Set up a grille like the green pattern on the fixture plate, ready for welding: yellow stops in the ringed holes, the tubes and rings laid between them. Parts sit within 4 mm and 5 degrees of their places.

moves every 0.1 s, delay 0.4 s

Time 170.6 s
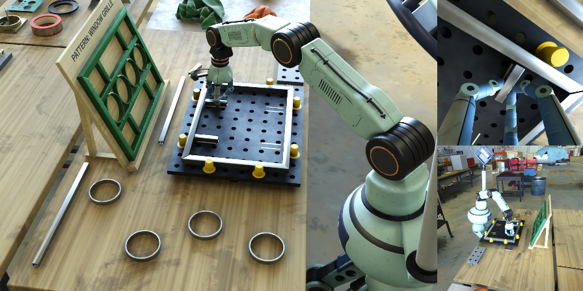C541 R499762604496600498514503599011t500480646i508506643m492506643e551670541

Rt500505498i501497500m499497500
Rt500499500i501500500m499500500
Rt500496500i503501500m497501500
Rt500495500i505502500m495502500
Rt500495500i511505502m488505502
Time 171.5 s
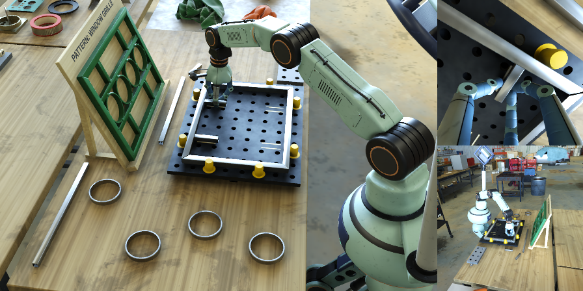C541 R499762605496600498514503599016t500476646i510508643m491508643e551670541

R500483501500499500500
R501473501500496500500m499501500
R501467501501491500500i501500500
R502475502501483499500
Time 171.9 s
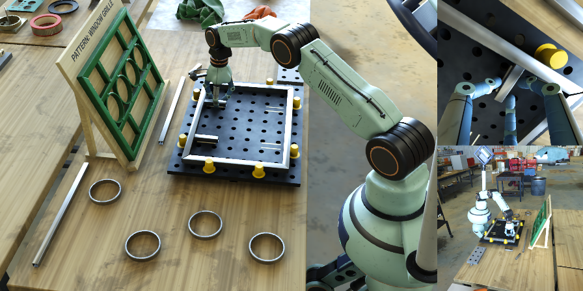C541 R498761604496600498514503599032t500475647i520512646m480512646e551669541

R503487503501476499500
R504496504501472499500
R504498504501471500500
R504499503501470500500
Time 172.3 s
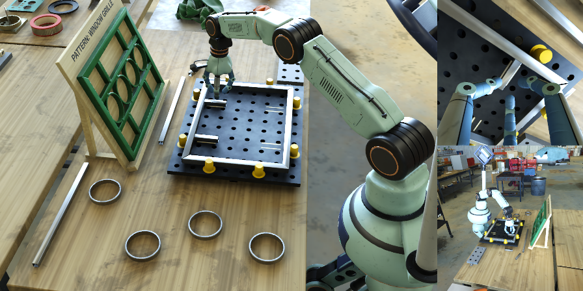C541 R499751605496600498507502600033t500475647i521512646m478512647e552665539

R504498503501471499500
R504498504501471499500
R505499504501471500500
R505499504501470500500
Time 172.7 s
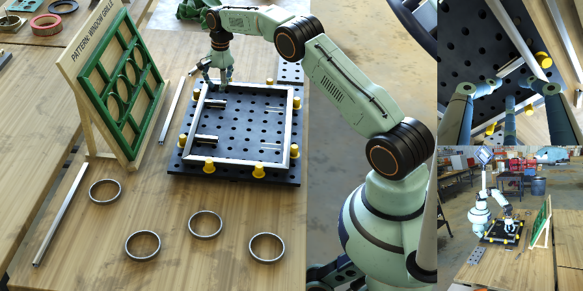C541 R501747607497600499463500593034t500475647i521512646m478513647e553664540

R504498504500470499500
R504498504500471499500
R504499503501473499500
R504499503501477499500
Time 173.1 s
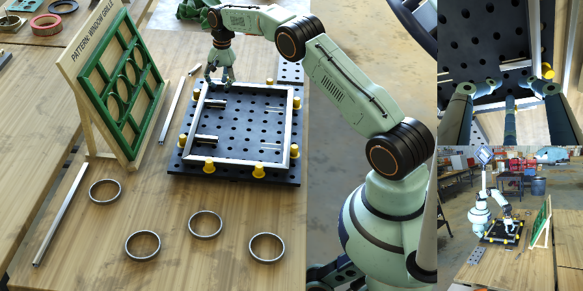C541 R502747608498600500430499572034t500475647i521512646m478513647e554664540

R502499502500483500500
R501499502500488500500
R501499501500492500500
hold
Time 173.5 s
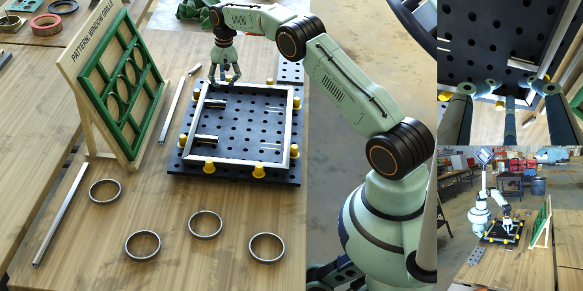C541 R504746610499600500407499536034t500475647i521512646m478513647e554665541

hold
hold
B499501500
B497505500
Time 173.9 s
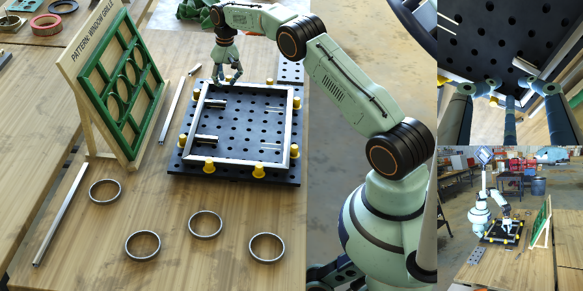C541 R505745610500600500401500516034t500475647i521512646m478513647e555665541

B495510500
B492516500
B490520501
B487524501
B485528501
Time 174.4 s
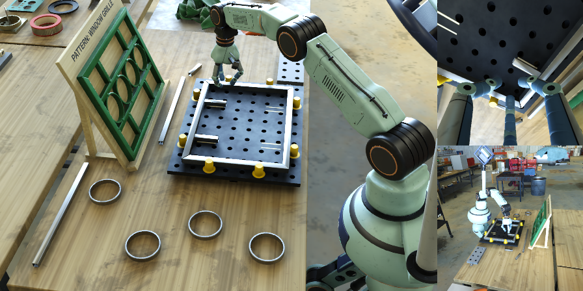C541 R505746609500600500401500516034t500475647i521512646m478513647e555665539

B484531501
B482533501
B481535501
B481536501
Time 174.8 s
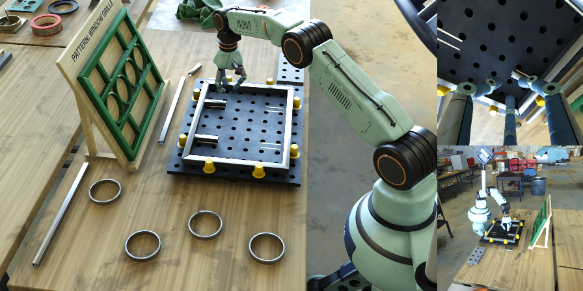C541 R508746601500600500401500515034t500475647i521512646m478513647e558665531

B481537501
B481536501
B482534501
B483532500
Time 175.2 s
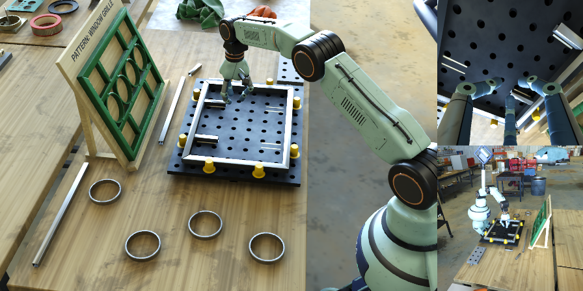C541 R513745585500600500401500515034t500475647i521512646m478513647e563665516

B484530500
B486525501
B489521501
B491517501
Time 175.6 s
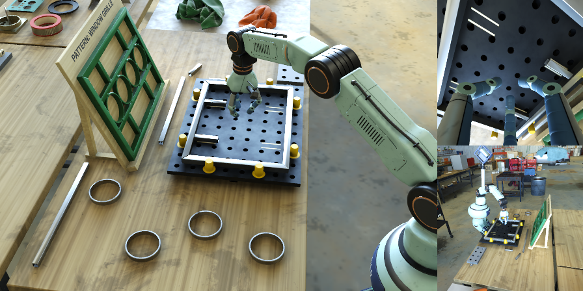C541 R519745566500600500401500515034t500475647i521512646m478513647e570665495

B493513500
B496508500
hold
B500504500
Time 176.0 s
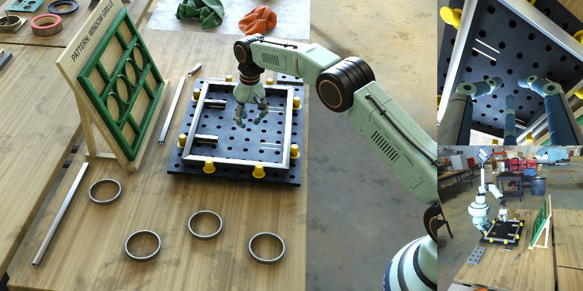C541 R523745554500600500401499515034t500475647i521512646m478513647e574665485

B500510500
B500518500
B500524500
B500528500
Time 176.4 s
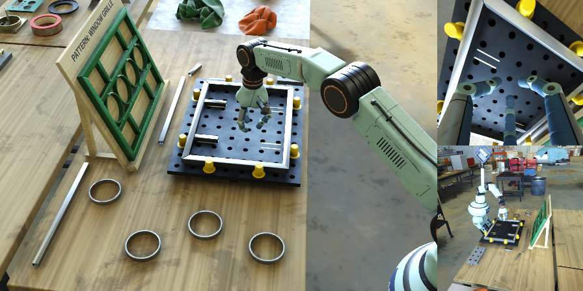C541 R524745551499600500401499515034t500475647i521512646m478513647e574665482

B500531501
B500534501
B500534500
R500500499 B500533500
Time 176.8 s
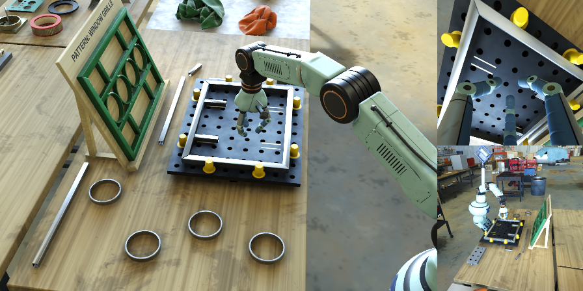C541 R523745544500600500401500515034t500475647i521512646m478513647e573665476

B500531500
B500528500
B500523500
B500518500
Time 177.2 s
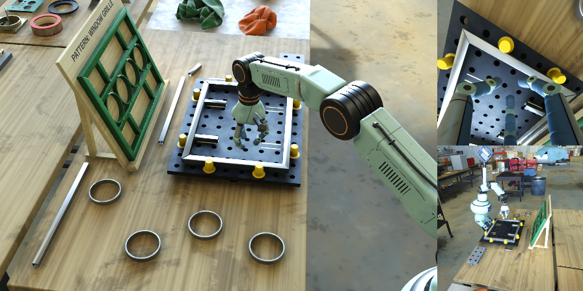C541 R520745528500600500401500515034t500475647i521512646m478513647e571665458

B500512500
hold
B502503500
B505507500
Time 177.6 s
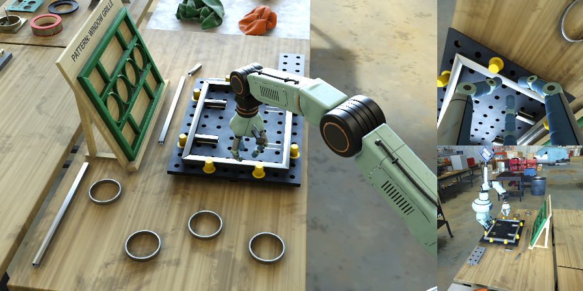C541 R519745517500600500401500514034t500475647i521512646m478513647e569665448

B509513500
B512519501
B515525501
B518529500
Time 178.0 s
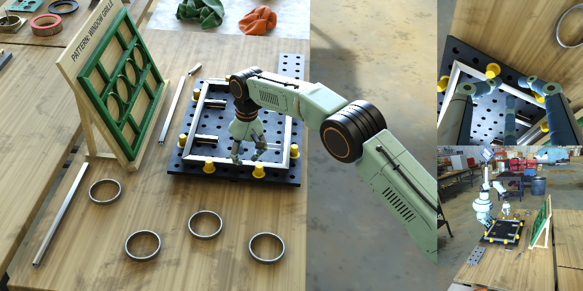C541 R518746515499600500401499515034t500475647i521512646m478513647e568665445

B521532500
B523534500
B523535500
B523536500
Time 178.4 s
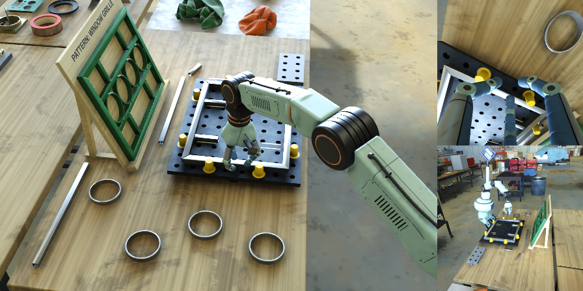C541 R511746507499600500401499514034t500475647i521512646m478513647e560665436

B522535500
B522534500
B520532500
B518528501
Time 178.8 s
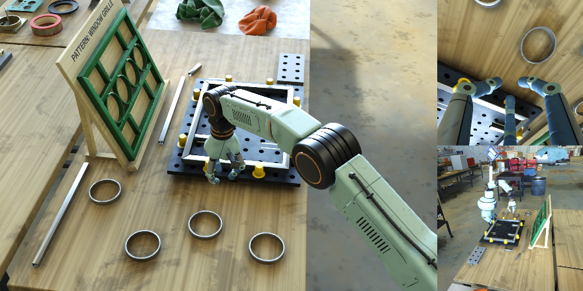C541 R499746493500600500401500514034t500475647i521512646m478513647e548665423

B515523501
B512518500
B509513500
B505508500
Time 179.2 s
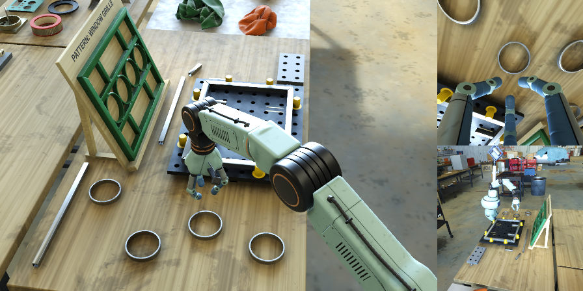C541 R489746481500600500401500514034t500475647i521512646m478513647e539665413

B504503500
B510503500
B522506500
B536511500
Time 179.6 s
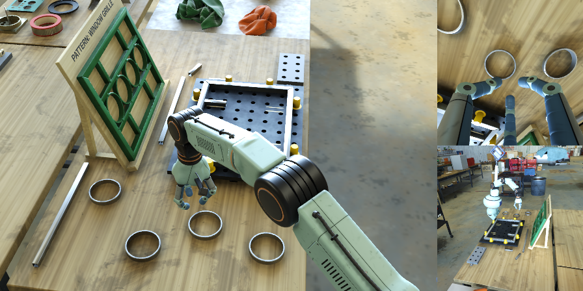C541 R482746473500600500401500514034t500475647i521512646m478513647e533665405

B548514500
B554516500
B558517499
B559517499
